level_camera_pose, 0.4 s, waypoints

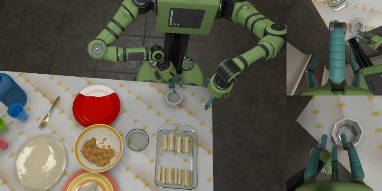R 170 1281 618, 46 78 -41, -45 -19 -87, 41. L 285 1031 448, 0 100 0, -100 0 9, 102. Camera 1346, 0 91 41, 100 0 0
R542820404546578459455481413041 L571758362500600500400500509102

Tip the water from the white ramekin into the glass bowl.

R544828403546578459455480413041
